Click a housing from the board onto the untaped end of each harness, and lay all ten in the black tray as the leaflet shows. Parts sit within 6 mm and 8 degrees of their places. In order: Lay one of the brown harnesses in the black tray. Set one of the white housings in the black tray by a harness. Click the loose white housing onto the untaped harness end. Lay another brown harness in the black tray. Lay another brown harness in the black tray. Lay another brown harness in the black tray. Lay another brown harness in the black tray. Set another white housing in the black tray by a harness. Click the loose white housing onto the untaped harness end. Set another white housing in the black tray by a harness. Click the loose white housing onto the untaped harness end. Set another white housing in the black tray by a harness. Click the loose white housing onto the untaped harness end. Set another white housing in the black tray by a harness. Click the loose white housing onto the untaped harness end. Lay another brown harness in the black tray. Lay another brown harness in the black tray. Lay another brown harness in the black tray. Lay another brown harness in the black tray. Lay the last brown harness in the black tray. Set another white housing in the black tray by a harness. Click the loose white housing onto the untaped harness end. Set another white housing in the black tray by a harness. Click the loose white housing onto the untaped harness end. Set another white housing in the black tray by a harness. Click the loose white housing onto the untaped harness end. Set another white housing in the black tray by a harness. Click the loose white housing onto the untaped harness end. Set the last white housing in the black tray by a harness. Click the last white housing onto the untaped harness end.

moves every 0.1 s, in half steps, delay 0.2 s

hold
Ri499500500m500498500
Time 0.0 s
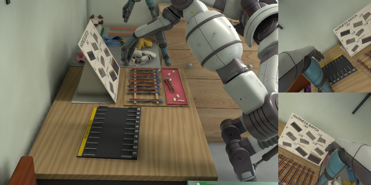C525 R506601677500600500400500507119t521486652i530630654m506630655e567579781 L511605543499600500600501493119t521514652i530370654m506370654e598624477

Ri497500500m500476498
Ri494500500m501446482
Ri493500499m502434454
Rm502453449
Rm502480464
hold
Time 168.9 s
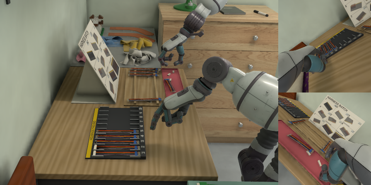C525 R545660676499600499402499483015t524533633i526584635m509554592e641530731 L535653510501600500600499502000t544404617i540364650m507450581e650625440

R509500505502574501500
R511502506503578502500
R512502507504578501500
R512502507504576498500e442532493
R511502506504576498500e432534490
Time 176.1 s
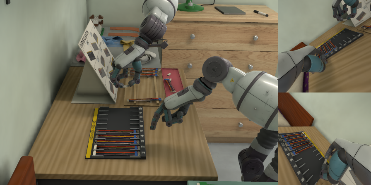C525 R489643566496600499412496453010t524536633i527578635m509555581e548544683 L535653510501600500600499502000t544404617i540364650m507450581e650625440

R450532408496450499500e436456387
R452530412496454499500e439448377
R462520435497466500500e454460399
R477512462497480500500e473476436
R488508480498488499500e484478452
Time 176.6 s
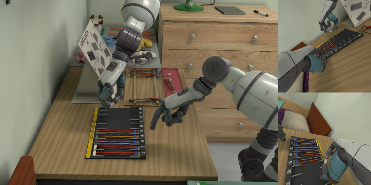C525 R476651543498600496441496420010t524536633i527578635m509555581e532535656 L535653510501600500600499502000t544404617i540364650m507450581e650625440

R489506481500488500500e483468444
R488506480500488500500e484466439
R489510479500488500500e486478446
R486506476499490502500e493502467
R486506476499490502500e500542500
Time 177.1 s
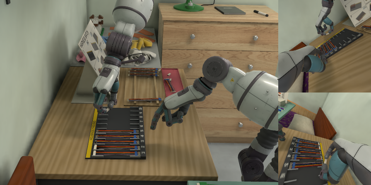C525 R473653537498600496451496413010t524536633i527578635m509555581e526527639 L535653510501600500600499502000t544404617i540364650m507450581e650625440

R484508475500486500500e508582522
R477514467500480500500
R468514453499472502500
R470520447500470500500t501504499i500497500
R483516464500480500500
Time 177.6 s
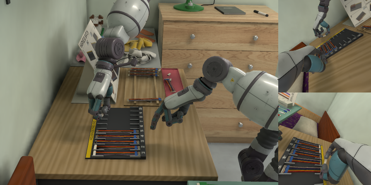C525 R468655528499600495464495407010t524536633i527578635m509555581e527540638 L535653510501600500600499502000t544404617i540364650m507450581e650625440

R491502485
hold
R502500501499500502500
hold
hold
